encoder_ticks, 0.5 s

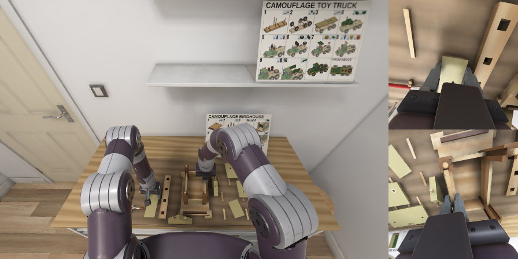R joints -22 28 39 87 0 27 -159, 420 -46 131, -1 0 -100, -2 100 0, 11. L joints 8 49 27 104 56 0 -65, 377 232 22, 0 0 -100, -3 -100 0, 54. Torso joints 784. Base. Camera 26 3 865, 73 1 -69, 2 -100 0
1801,2364,2487,3035,2046,2359,238,11,2134,2604,2357,3229,2682,2045,1310,54,784,0,0,2048

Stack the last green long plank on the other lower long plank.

1800,2364,2485,3034,2047,2364,235,22,2133,2593,2385,3209,2682,2046,1314,44,784,0,0,2048
